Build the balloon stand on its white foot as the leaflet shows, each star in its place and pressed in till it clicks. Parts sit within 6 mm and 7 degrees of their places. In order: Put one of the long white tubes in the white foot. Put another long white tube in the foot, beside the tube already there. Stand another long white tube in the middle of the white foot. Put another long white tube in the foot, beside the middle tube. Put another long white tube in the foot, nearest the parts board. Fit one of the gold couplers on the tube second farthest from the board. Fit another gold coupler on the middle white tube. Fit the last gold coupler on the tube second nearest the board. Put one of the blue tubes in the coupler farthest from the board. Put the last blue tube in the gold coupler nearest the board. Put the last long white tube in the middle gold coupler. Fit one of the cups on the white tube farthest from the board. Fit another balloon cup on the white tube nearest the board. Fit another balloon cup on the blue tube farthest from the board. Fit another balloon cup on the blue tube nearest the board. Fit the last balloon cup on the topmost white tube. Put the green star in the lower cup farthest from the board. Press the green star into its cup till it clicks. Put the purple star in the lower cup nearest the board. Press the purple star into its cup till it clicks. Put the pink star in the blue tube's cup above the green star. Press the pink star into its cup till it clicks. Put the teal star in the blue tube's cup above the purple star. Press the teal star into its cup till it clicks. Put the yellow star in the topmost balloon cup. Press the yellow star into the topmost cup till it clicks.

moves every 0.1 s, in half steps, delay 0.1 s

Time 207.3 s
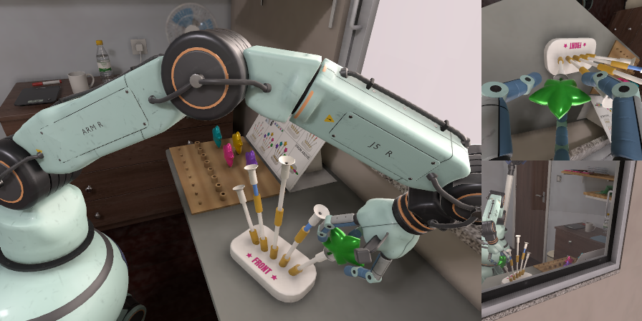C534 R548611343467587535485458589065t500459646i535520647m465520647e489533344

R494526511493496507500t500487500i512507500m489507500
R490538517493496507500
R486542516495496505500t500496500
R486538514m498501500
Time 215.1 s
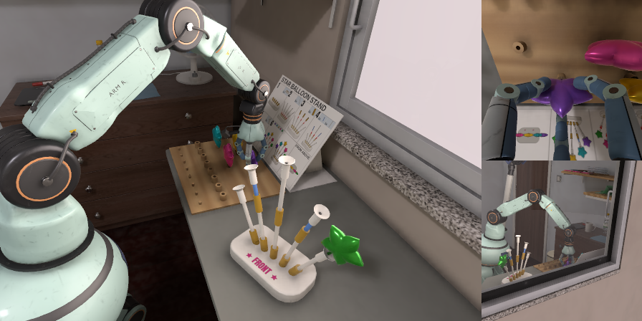C534 R510646468500600501517499599038t500475647i523514647m476514647e463531417

Rt500504498i494497498m508495497
Rt500508496i490495495m514491494
Rt500510496i487494494m515490493
Ri488495495
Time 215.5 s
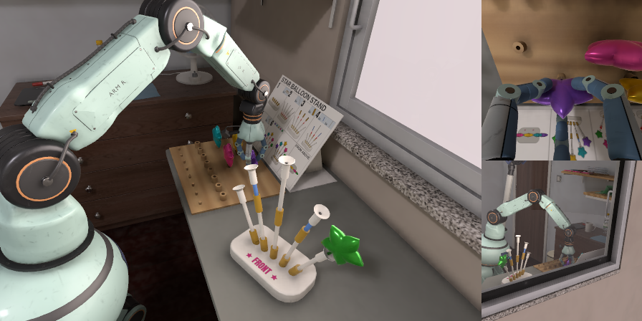C534 R510646468500600501517499599034t500477646i521511646m477514646e463531417

Ri492500498m515489493
Ri492501498m514490494
hold
R500496500
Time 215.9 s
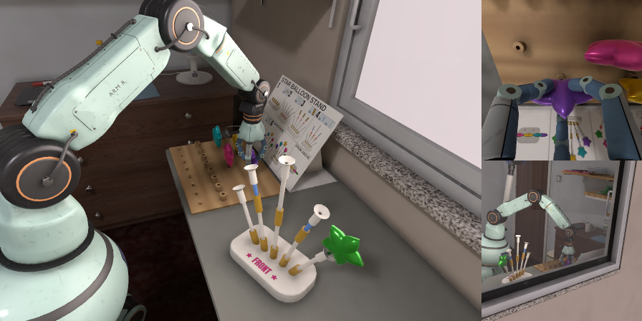C534 R510646468500600501517499599030t500478645i519509644m477514646e463531417

R500482500m513489493
R500466498i491501497m513488493
R499456492498500498500
R500456484496498497500i492502498
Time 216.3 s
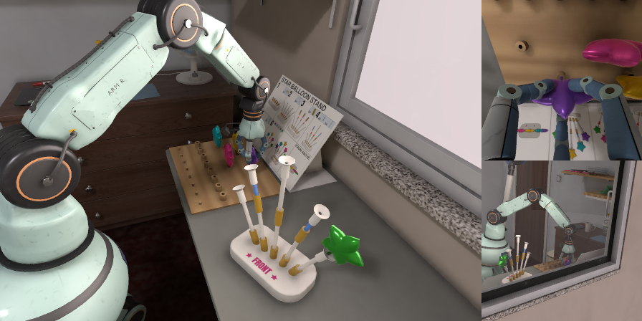C534 R510643468500600501517499599030t500479645i518510644m476514647e462529416

R497464463494496497500
R494470441490492497500
R487466421487488494500
R478462412485488492500
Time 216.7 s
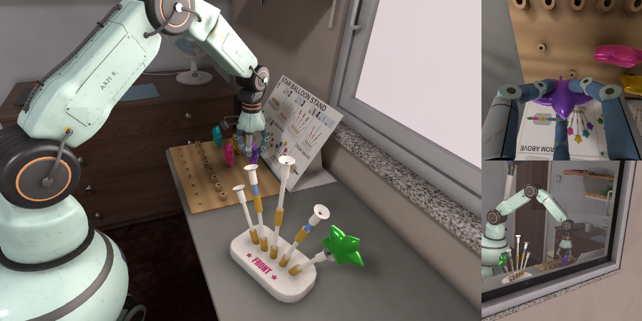C534 R509634460503600497513503599030t500479645i517510644m475513647e459521412

R472454409481486489500
R470448411477484489500
R468446415477482489500t499507498i494502499m515489493
R465442416477482489500
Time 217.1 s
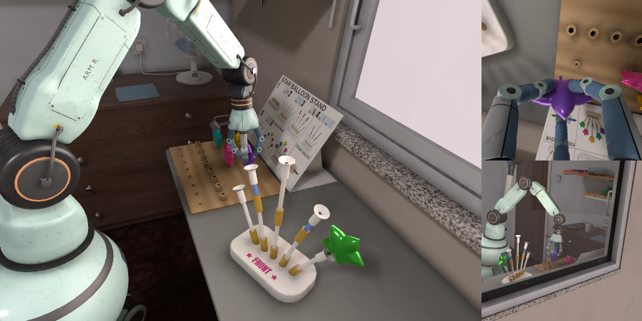C534 R504625441512598485503514599030t500479645i517510644m475513647e450508402

R465440418477482489500
R467440419479484489500
R467442421481486489500
R468446425483488492500
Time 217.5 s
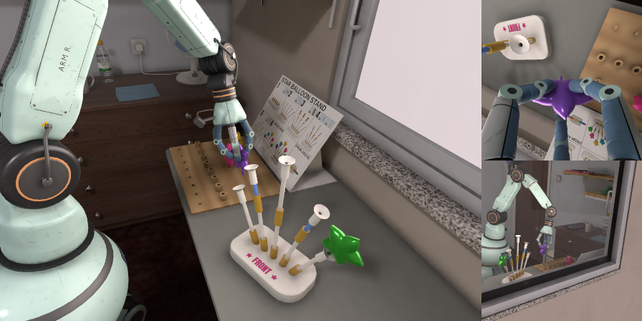C534 R496610420524593472491530595030t500479646i517511645m475513647e435494388

R477462434487490494500
R486476443489494494500t499506497i495503498
R495498461492496497500
R501516476
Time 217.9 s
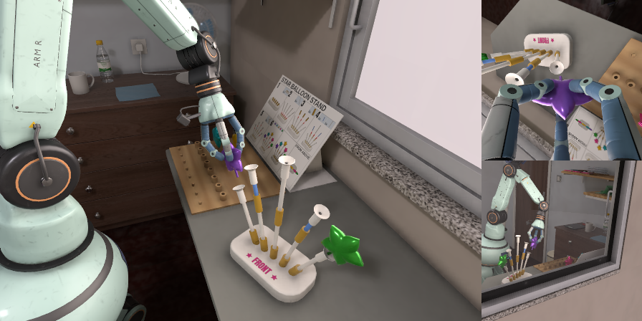C534 R492603407531589467487538591030t500479646i517511645m475513647e428490380

R504514488
R503504496498500500500
R500500500
Rt499506497i495502499m516488492
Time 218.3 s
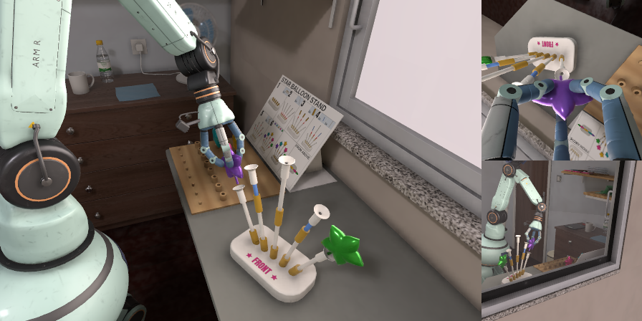C534 R493605404531589466486540591031t500479645i517511644m475513647e428490380

hold
R502504498502498500500
R503506494504494501500
R501506494506494501500
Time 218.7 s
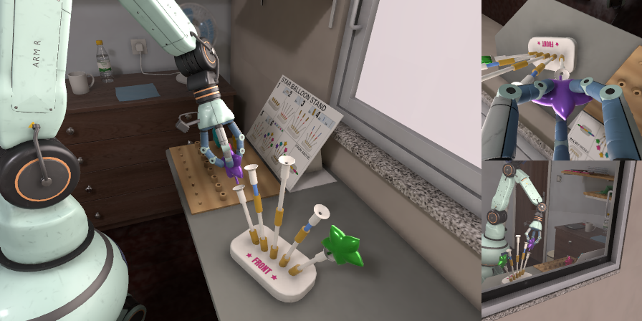C534 R493606404531589466485540591031t500479645i517511644m475513647e428490380

R501504496506494501500
R501508494506494503500
R503510494504494503500
R503510496
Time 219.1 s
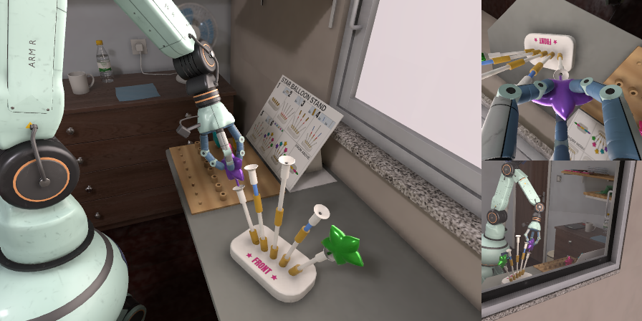C534 R493607403532590471480536591031t500479645i517511644m475513647e427490379

R503508496
R503508496
R503508496
R505508497
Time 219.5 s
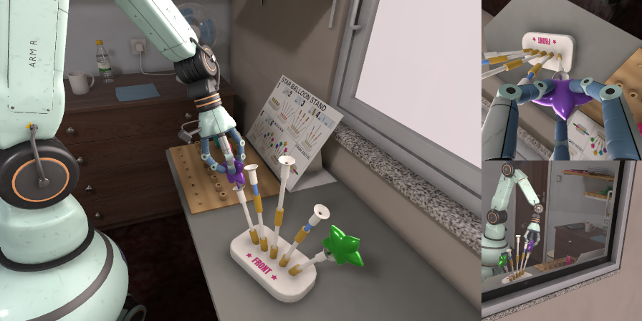C534 R494609402532591472479535591031t500479645i517511644m475513647e428490379

R505508497
hold
hold
hold
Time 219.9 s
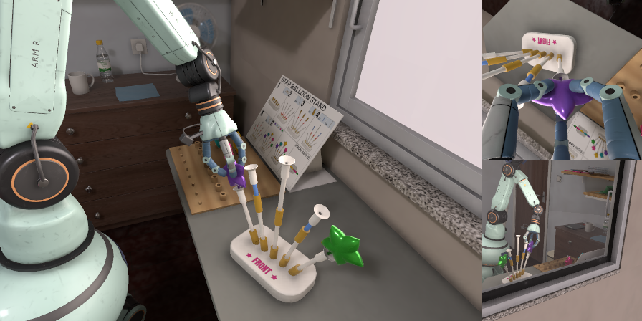C534 R495611401532591472479535591031t500479645i517511644m475513647e429491380

R500502500
R500504498t499504499i496502500m513491495
R500504498t500501500i499501500m504497499
Rt500499500i501501500m499500500
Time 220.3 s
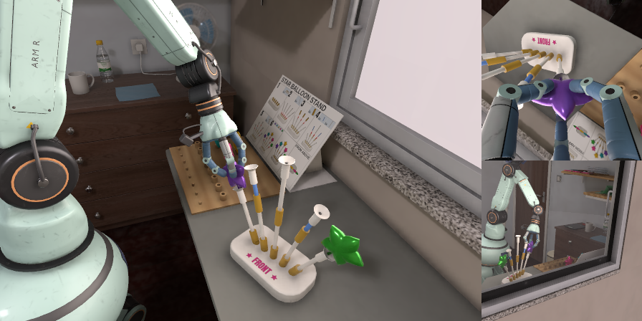C534 R494611401532591472479535591031t500479645i517511645m475513647e430491380

R502502500t500497500i503502500m497501500
Rt500495500i505503500m496502500
Rt500482501i517509501m488507499
Rt500484501m491506499
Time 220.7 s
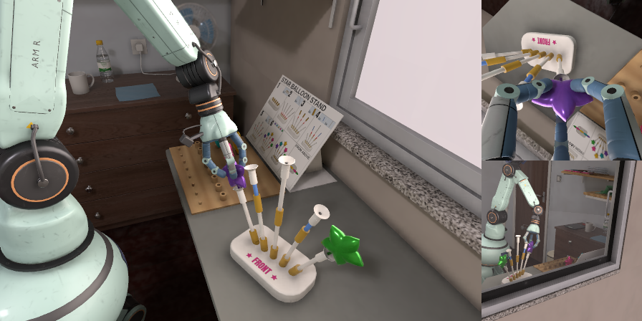C534 R495611401532591472479535591037t500475645i520512645m472515647e430491380

Ri511506502m495504500
hold
hold
hold
hold
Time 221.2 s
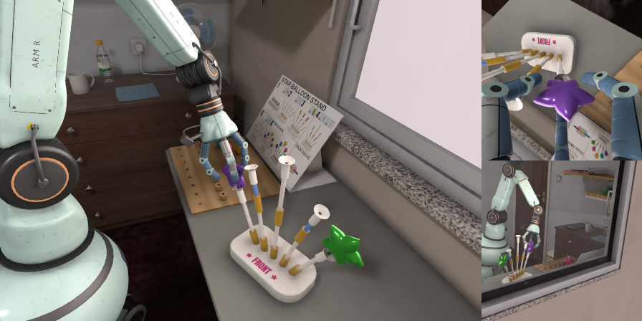C534 R495611401532591472479535591066t500460646i535520647m464520647e430491380

R500508500496504499500t500488501i510506500m490506500
R502516500492508501500t500486501i512507500m489507500
R504520503488512502500t500489500
R504522503486512502500
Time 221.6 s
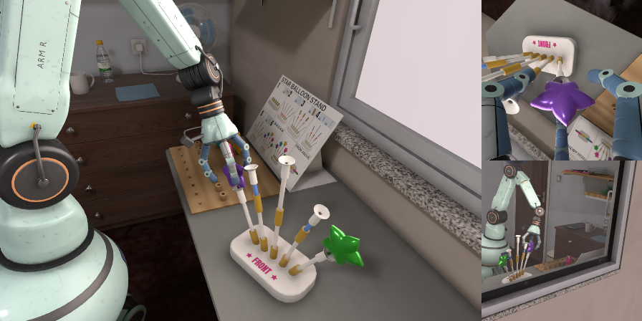C534 R495614401530589466484540590089t500447647i545526647m455526647e434493384

R507528497490508501500
R510534489496504501500
R510534487
R510528489
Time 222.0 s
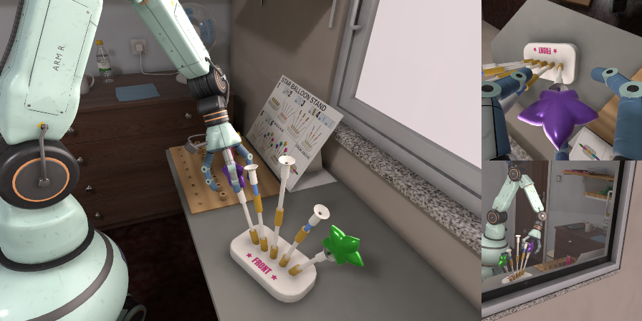C534 R496620400527588460487544589092t500446647i547527647m453527647e439496389

R507518493
R505508495
R503506496
R500508498
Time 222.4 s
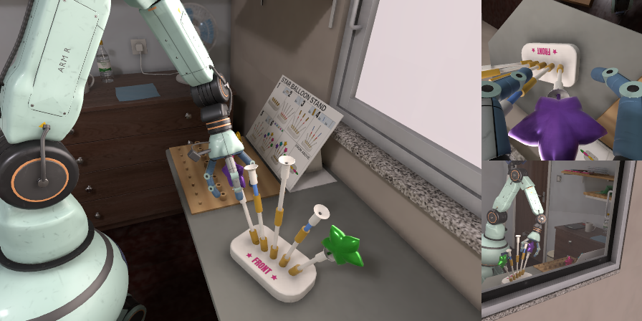C534 R498623398527588460487544589092t500446647i547527647m453527647e442498391

R503510496
R505512495
R505514493
R507518491
